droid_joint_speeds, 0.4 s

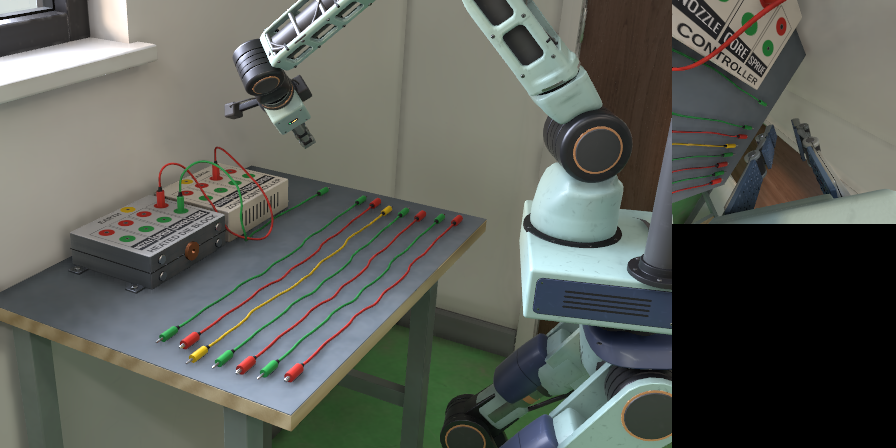R joints -13 34 -17 100 -50 63 -7, 513 -225 165, -8 -80 -60, 60 -52 61, 30. Torso joints 288. Base. Camera 200 1249 640, 15 -90 -40, -98 -18 3

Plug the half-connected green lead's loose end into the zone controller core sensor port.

[0.06, 0.16, -0.01, 0.13, -0.27, -0.10, -0.36, 0.79, 0.000, 0.000, 0.000, 0.000]
